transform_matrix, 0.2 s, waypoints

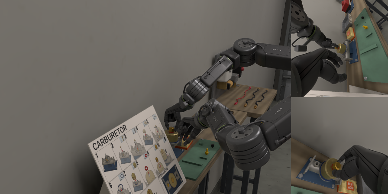R 596 -2 115, -1 0 -100, 97 -23 -1, 12, tips 13 22 104, 12 57 106, 6 37 54, -8 33 50, -18 33 45. L 496 129 128, 44 13 -89, -52 84 -14, 26, tips 12 -20 104, 20 -59 105, 5 -59 105, -8 -34 55, -18 -33 50. Base. Camera 95 1419 661, 39 -88 -27, -91 -42 5
right matrix: 0.225 0.974 -0.014 0.596 0.974 -0.226 -0.001 -0.002 -0.004 -0.013 -1.000 0.115; gripper: 0.012; thumb: 0.013 0.022 0.104; index: 0.012 0.057 0.106; middle: 0.006 0.037 0.054; ring: -0.008 0.033 0.050; little: -0.018 0.033 0.045
left matrix: -0.732 -0.523 0.436 0.496 -0.526 0.841 0.126 0.129 -0.432 -0.137 -0.891 0.128; gripper: 0.026; thumb: 0.012 -0.020 0.104; index: 0.020 -0.059 0.105; middle: 0.005 -0.059 0.105; ring: -0.008 -0.034 0.055; little: -0.018 -0.033 0.050
base: 0.000 0.000 0.000

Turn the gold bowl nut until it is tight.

right matrix: -0.376 0.926 -0.007 0.596 0.926 0.376 -0.002 -0.002 0.001 -0.007 -1.000 0.115; gripper: 0.020; thumb: 0.013 0.017 0.104; index: 0.013 0.062 0.105; middle: 0.006 0.037 0.059; ring: -0.008 0.033 0.053; little: -0.018 0.033 0.048
left matrix: -0.732 -0.524 0.436 0.497 -0.526 0.841 0.128 0.129 -0.433 -0.136 -0.891 0.128; thumb: 0.013 -0.020 0.104; index: 0.020 -0.058 0.106; ring: -0.009 -0.034 0.056; little: -0.018 -0.033 0.049
